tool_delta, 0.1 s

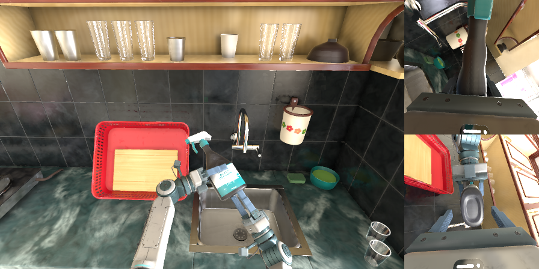R 124 543 524, -52 -50 69, 6 -83 -55, 92. L 73 487 601, 92 -17 36, 6 -84 -55, 55. Head 2 29. Camera 960, 0 49 87, 100 0 0

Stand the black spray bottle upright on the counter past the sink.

R505500530499497500500 L501502500500500500493
